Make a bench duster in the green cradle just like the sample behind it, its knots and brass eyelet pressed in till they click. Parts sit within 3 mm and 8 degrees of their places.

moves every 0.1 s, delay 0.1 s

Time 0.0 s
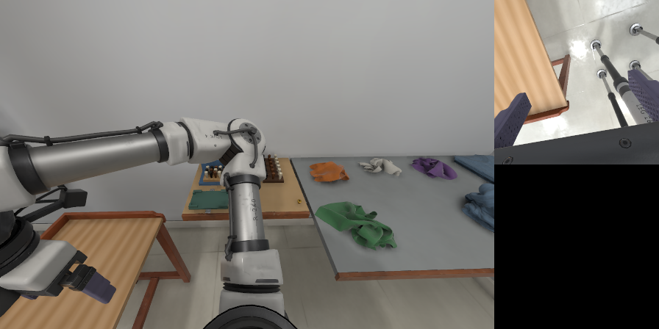C537 R425582271500600499600500496110e491544328

hold
B504500500
B514501500
B527501500
B540501500
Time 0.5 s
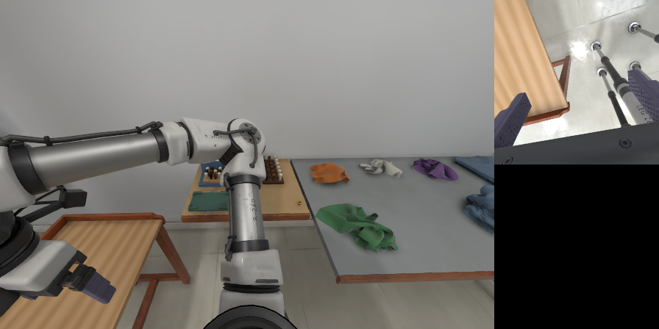C537 R425582271500600500600500496110e491544328

B550502501
B557502501
B561502500
B563502500
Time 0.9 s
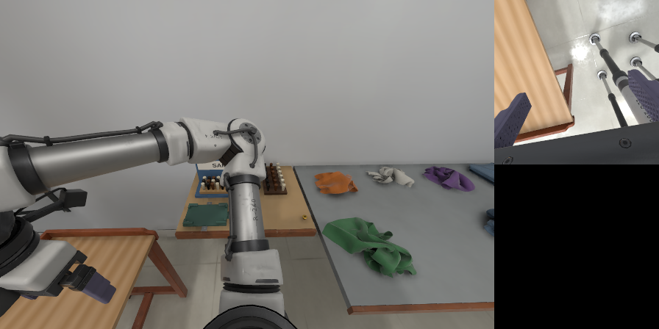C537 R425582271500600499600500496110e491544325

B560503500
B555503501
B546502501
B535501500
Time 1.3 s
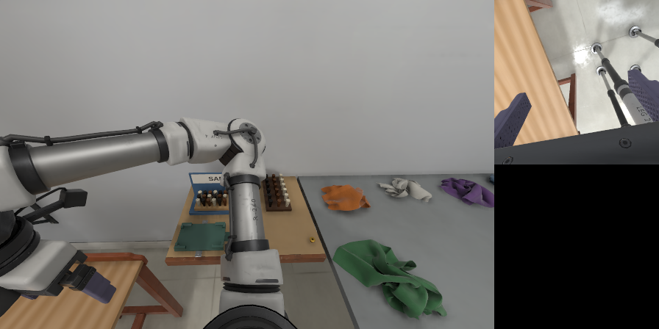C537 R425582271500600499600500496110e492544325

B523500500
B510500500
hold
hold
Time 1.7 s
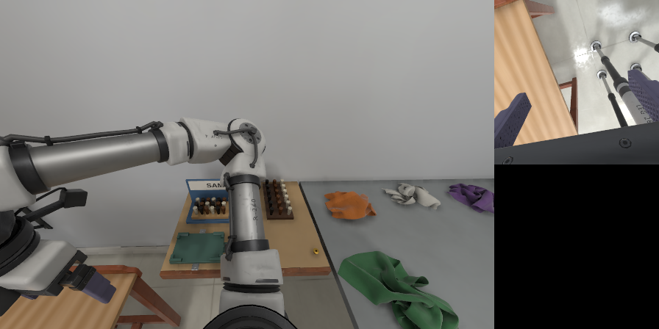C537 R425582271500600499600500496110e491544328

hold
hold
hold
hold
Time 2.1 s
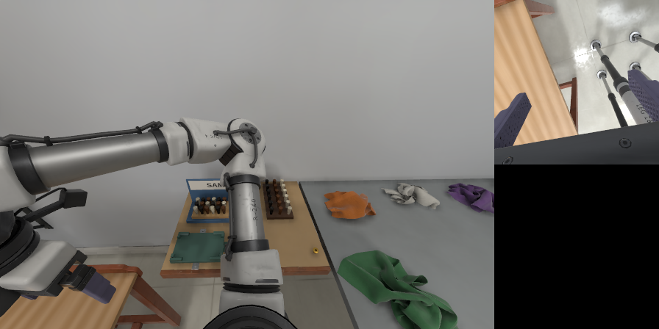C537 R425582271500600499600500496110e491544328

R504503516500500500483
R508507534
R511510545e537515505
R512511549500499500500e542508500
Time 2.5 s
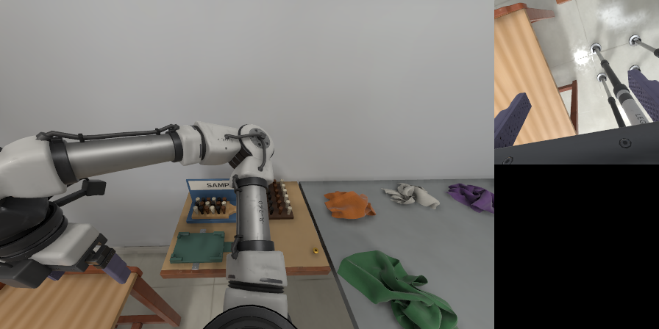C537 R426583278500600499600500496110e497547330

R512511551e539509498
R512511552e538504495
R512511552501499499500e532504495
R512511551e528500493
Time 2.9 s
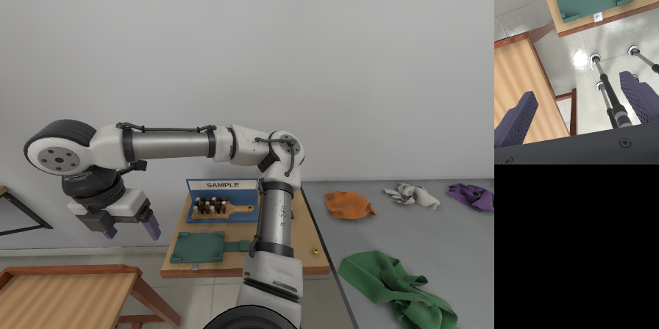C537 R432589302500600499600500497093e514551329

R512511551501499500500e525498492
R512511552e520504495
R512511551e514511499
R512511551500499500500e510513500
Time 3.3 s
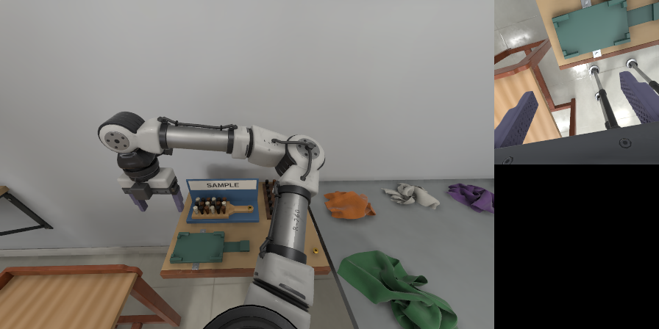C537 R437594325500600499600500499093e525552327

R512511551e507513501
R511511551501499500500e505503499
R511511551501499500500e503494497
R512511551e499499500
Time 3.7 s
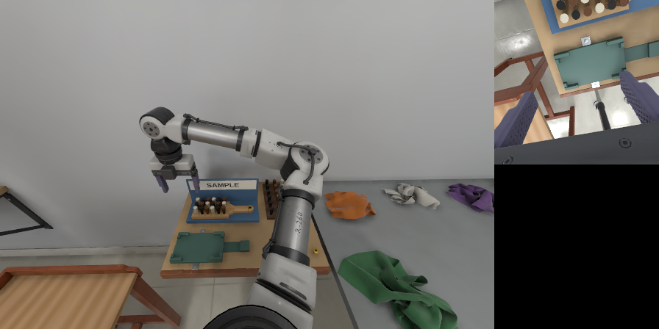C537 R442598344500600499600500500093e528557327

R511511551501499500500e496506503
R511511551e493509505
R511511551e490509506
R510511551501499500500e486508507
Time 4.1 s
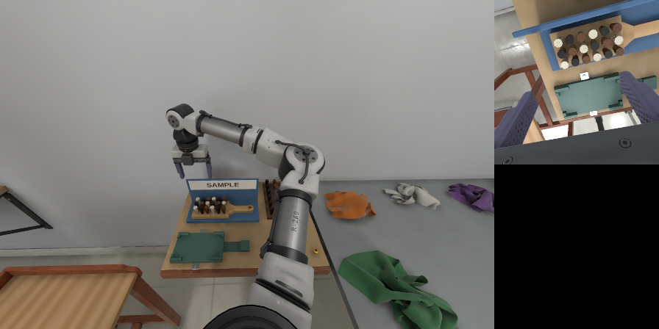C537 R448603369500600499600500502093e527558328

R510511551e482508508
R510511549e480508508
R509510543e480507507
R506507533e481506506
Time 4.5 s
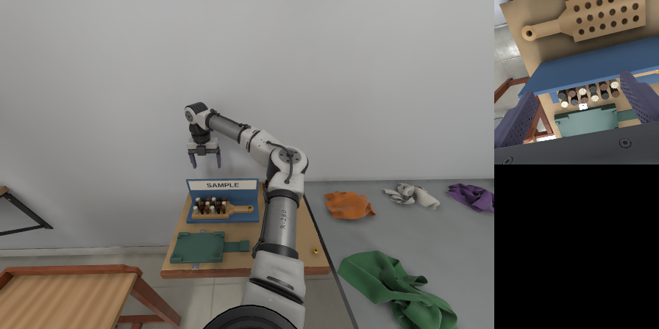C537 R453608391500600500600500502093e520562331

R502504519e488503503
R499501506
hold
hold
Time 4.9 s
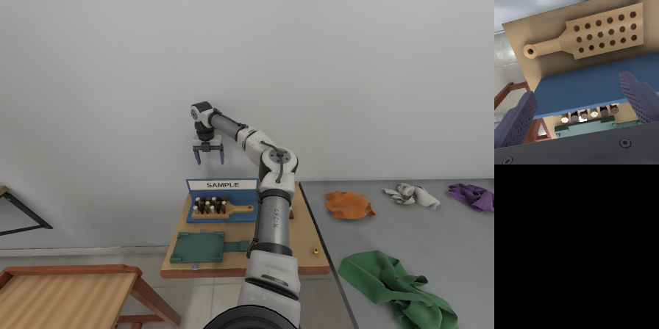C537 R454610398500600500600500502093e515563332

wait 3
R499500500
hold
R499500500
hold
hold
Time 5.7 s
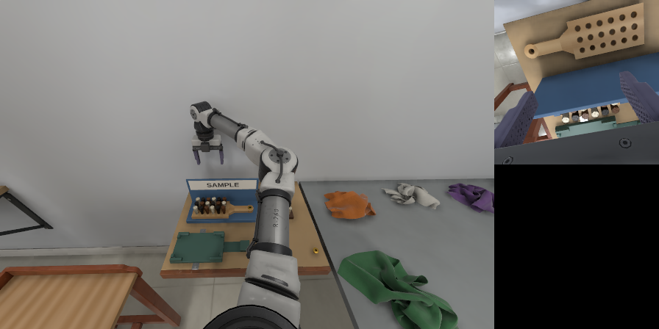C537 R454610398500600500600500502093e514563332

R505506502500510500500
R511512505500521501500
R514514506500528501500
R513513506500532500500e507505499
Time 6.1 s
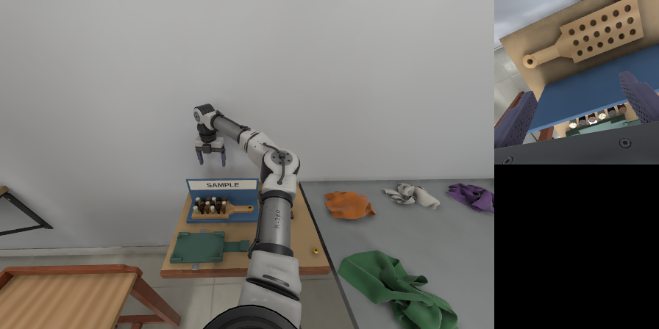C537 R457613399500600500598501482093e516564332

R511513505500534500500e504501500
R510513505500535500500
R510513505500535500500
R509514504500534500500
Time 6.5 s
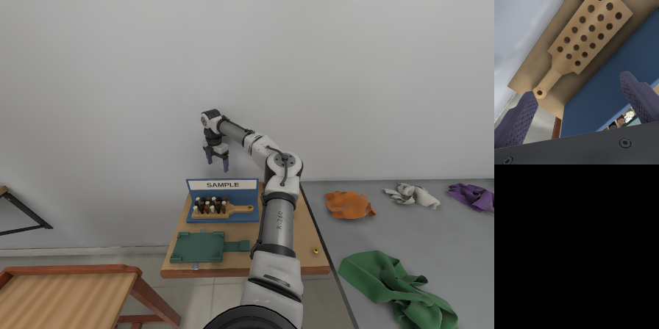C537 R461618401500600500577500436093e518566332

R507514503500532500500
R505513503500529500500e502503500
R504512503500527500500e501501500
R503512502500526500500
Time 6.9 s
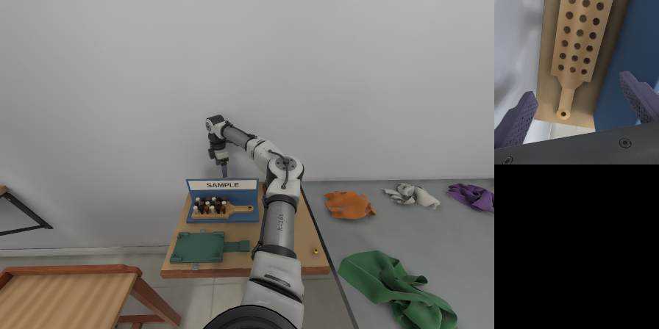C537 R464625403500600500540500408093e520569332

R502514501500525500500
R502516501501523500500
R502525500501515500500
R501534500500506500500e501516501
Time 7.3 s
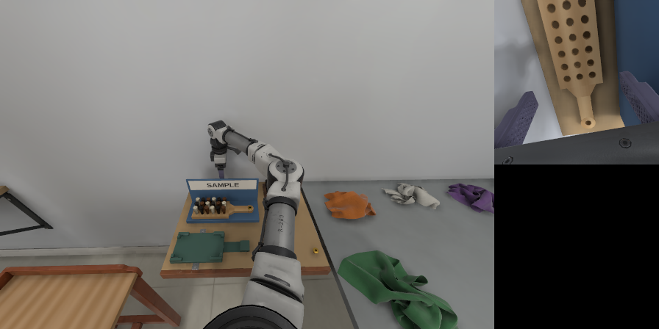C537 R465631403500600500505500400093e520572332

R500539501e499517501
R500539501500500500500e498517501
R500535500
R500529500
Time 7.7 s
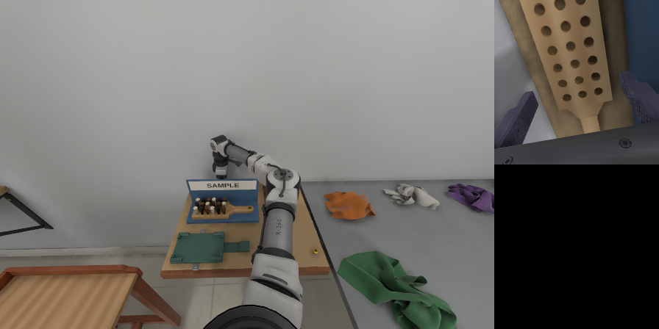C537 R465648404500600500502500400093e520579332

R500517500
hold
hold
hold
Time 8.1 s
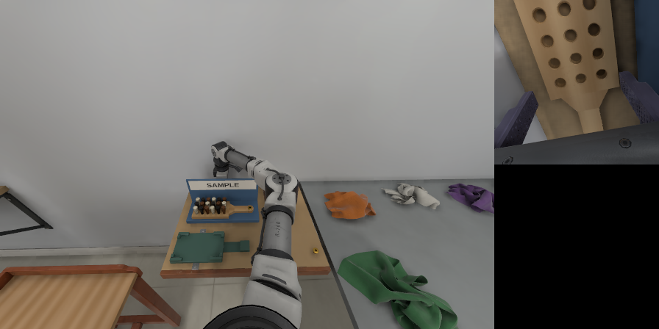C537 R465654403500600500502500400093e520584332

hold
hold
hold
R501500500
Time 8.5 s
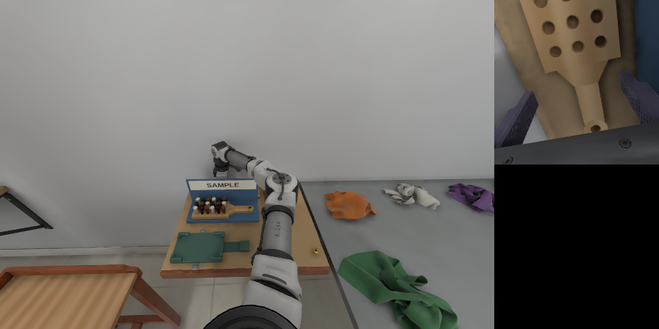C537 R465654403500600500502500400093e520584332

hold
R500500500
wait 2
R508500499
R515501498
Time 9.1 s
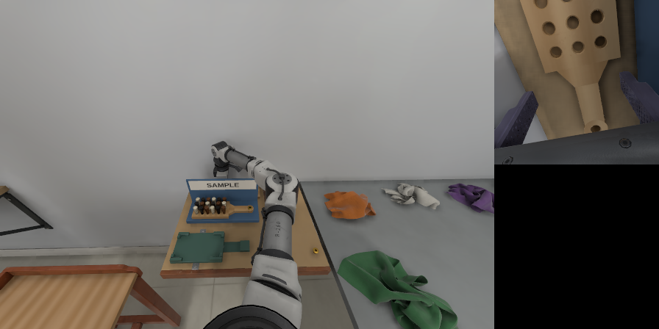C537 R465654403500600500502500400093e520584332

R519501498
R518501499
R518500499e513497495
R518500498e512496496
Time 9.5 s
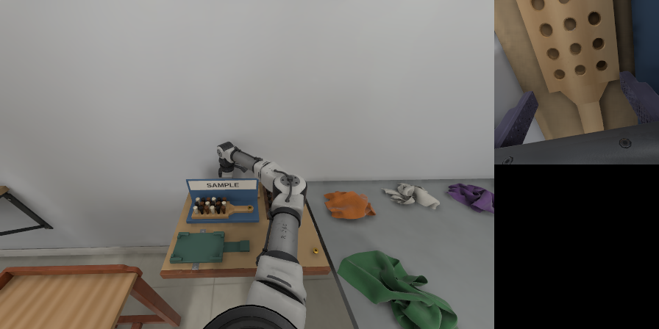C537 R472654403500600500502500400093e526584331

R518501498
R517502498
R518501499500501500500
R516500499
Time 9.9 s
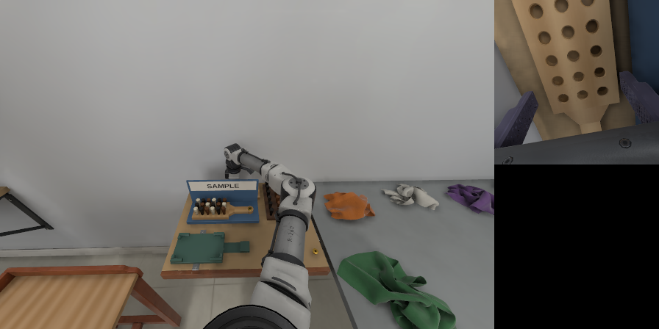C537 R480656402500600500503500400093e531585328

R510500499
hold
hold
hold
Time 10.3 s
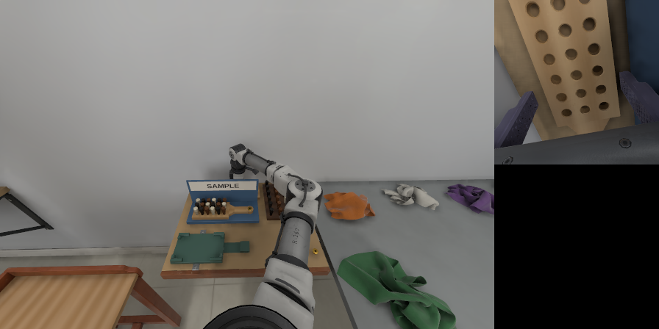C537 R485656402500600500502500400093e534585327

R500503499
R500507499
R500509499
R500509500
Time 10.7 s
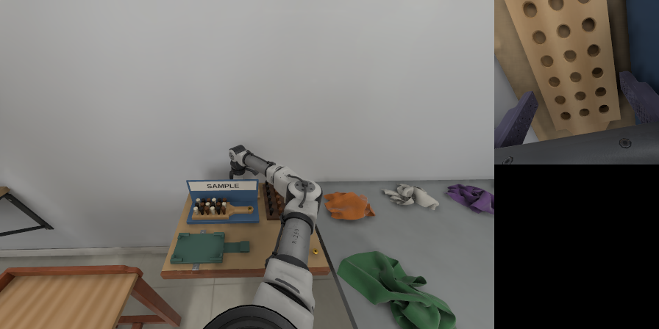C537 R485658401500600500502500400093e534586327

R500509500
R500508500
R500505500
hold
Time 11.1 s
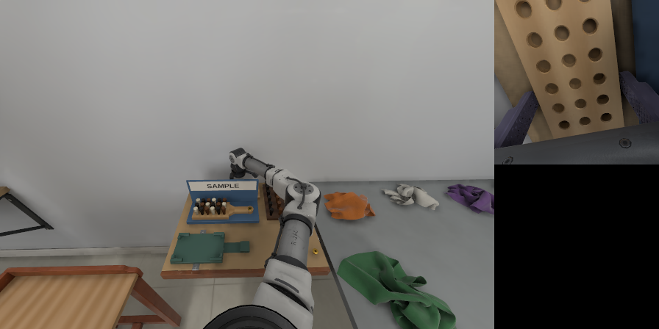C537 R484661401500600500502500400093e534588327

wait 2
R500500500500500500460
R500500500500500500460
R500500500500500500460
hold
R500500500500500500460
R500500500500500500490
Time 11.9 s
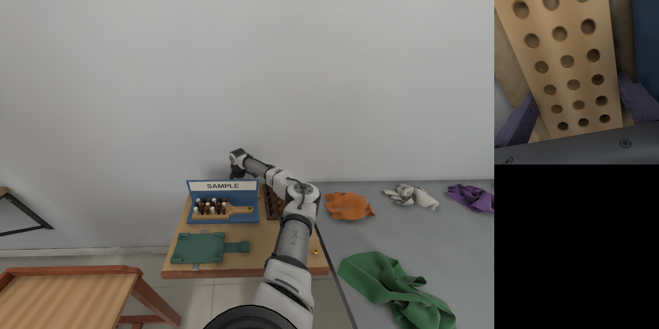C537 R484661401500600500502500400084e534588327

R500493501500500500490
R500482503500500500490
R500470503
R500464503e501480500
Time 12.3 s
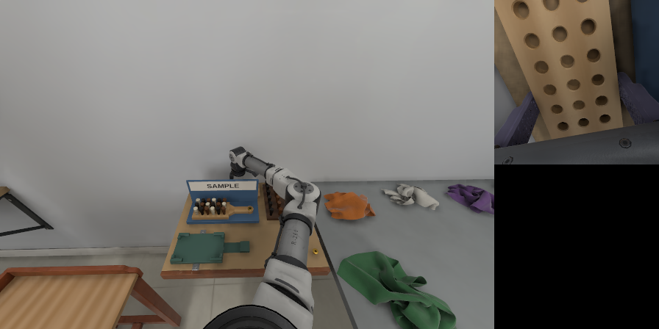C537 R484658402500600500502500400084e534587327

R500458502e501475501
R499451501e501474499
R499447499e500474499
R500444500e498472499
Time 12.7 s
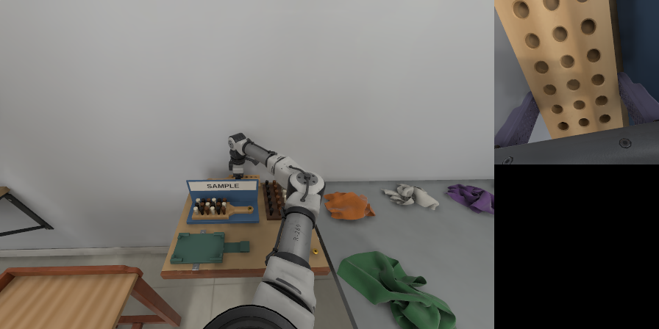C537 R485643403500600500502500400084e534577327

R500446498500497500500e498472498
R498447495500493500500
R497457489500485500500
R495473483500473500500
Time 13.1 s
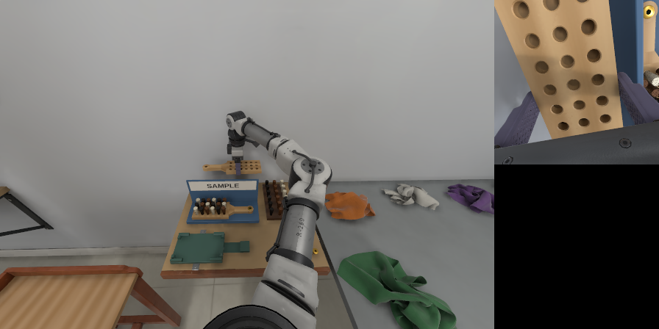C537 R484617402500600500507500400084e534565326

R494488477499464500500e512494493
R492496473499462500500e514496492
R492500471500463500500
R491502469500463500500
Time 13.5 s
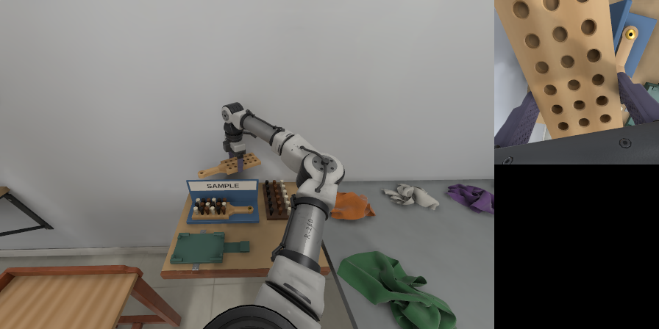C537 R482609392500600500552500415084e539562323

R491503469499462500500
R491503469499462499500e512503493
R491502469499462500500e511501493
R491502468499463500500
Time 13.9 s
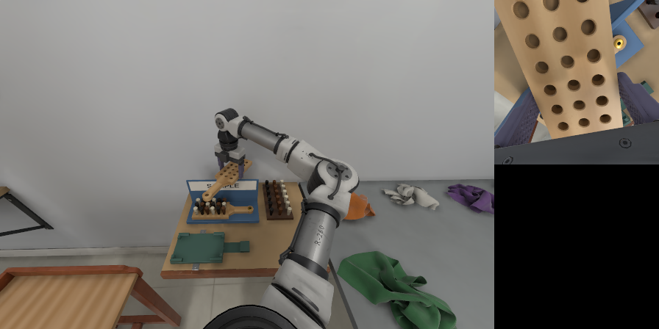C537 R478610379500600501590500457084e545564320

R491503468499463500500
R491503469500462500500
R491502469500462500500e507506496
R491503469499463499500e506502496
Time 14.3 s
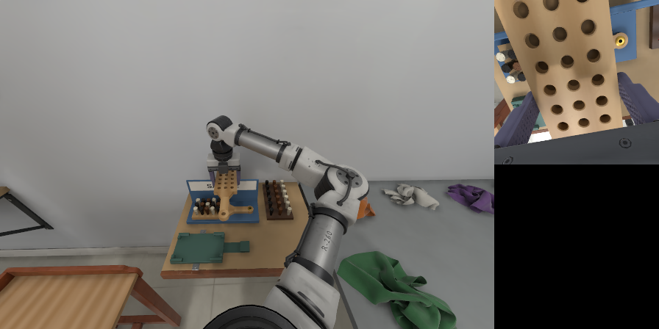C537 R474612365500600501599500513084e549567317

R492504471499463499500e504506498
R492507473499462500500e504508498
R493509476499462500500
R494512478499463500500
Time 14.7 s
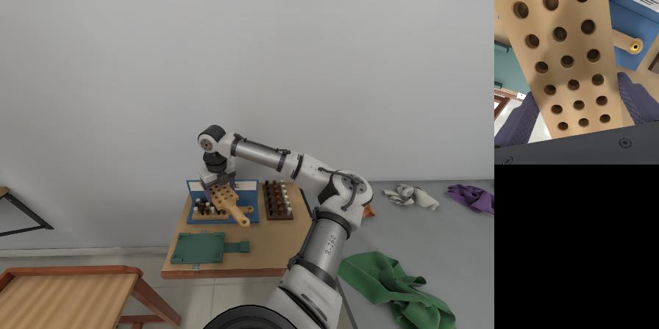C537 R470614352500600500576500565084e552570316

R494513482500464500500
R495514485500465500500e501512500
R496517486499468500500e500510500
R497523487500470500500e501512499
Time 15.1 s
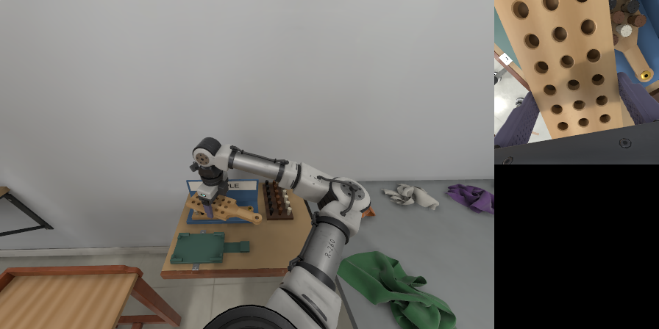C537 R468619344500600500531500595084e552575316

R498530490500476500500
R498537493500488500500
R499540496500497500500
R500537498
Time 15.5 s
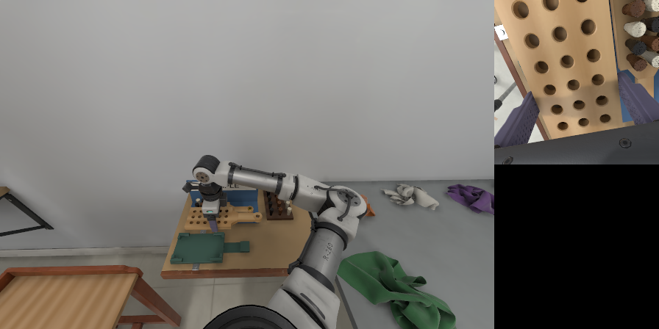C537 R467632339500600500498500600084e553583315

R500525499500500500500
R500511500
hold
hold
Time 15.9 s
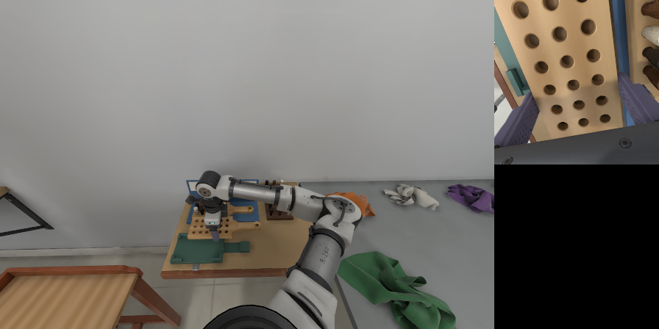C537 R466644339500600500497500600084e554589314

hold
R490501490e494498505
R480504481e488499510
R475506477
R475507477500499500500
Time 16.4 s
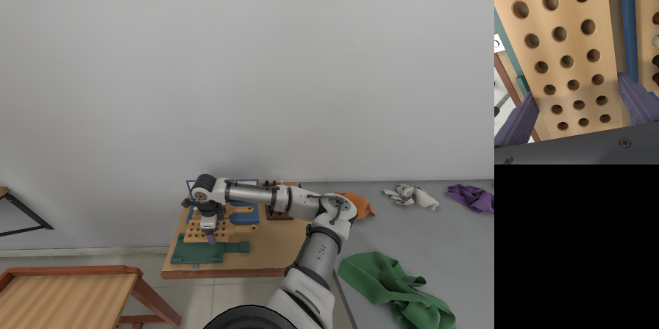C537 R464644336499600500497500600084e551589317

R482511483
R490515491
R497517497500500500500
R499517499
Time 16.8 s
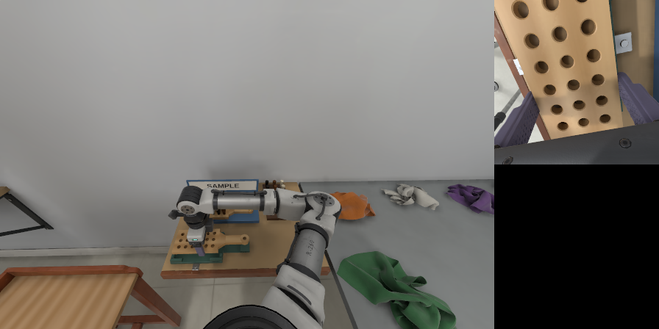C537 R455649327500600500497500600084e545592320

R500515500
R500512500
R500509500
R500509499
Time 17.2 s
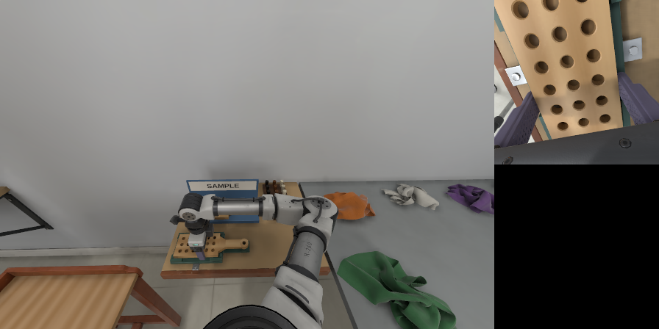C537 R454656327499600500497500600084e545596320

R500506500
hold
hold
hold
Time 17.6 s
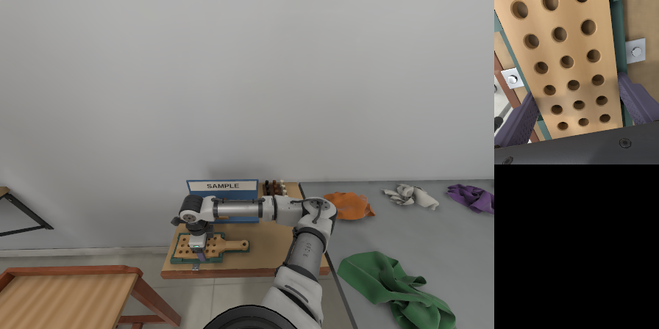C537 R455658327500600500497500600084e544597320

R500501500500500500512
hold
hold
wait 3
R500498500
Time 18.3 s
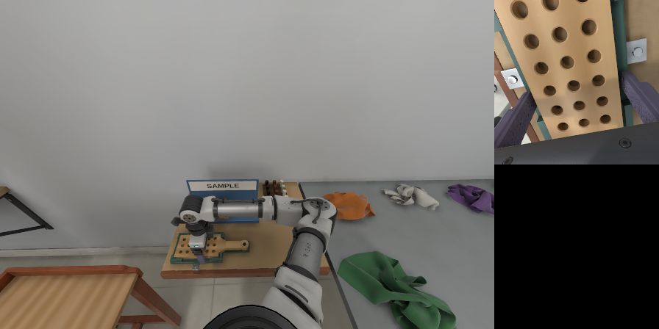C537 R455658327500600500497500600096e544597320

R500487500
R500475500e500485503
R501472500
R504475501
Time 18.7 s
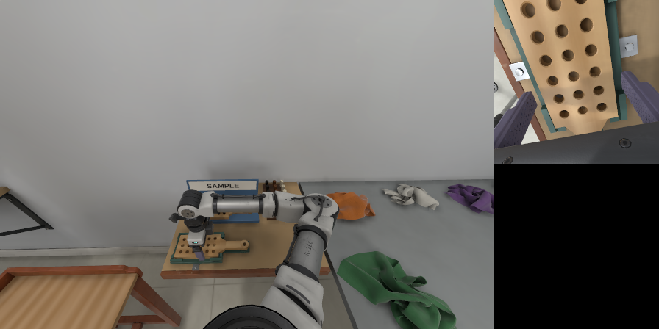C537 R455653327500600500497500600096e544594320

R517480507500501500500
R531486513500502500460
R540492517500508500460
R544497518500513500460e533496472
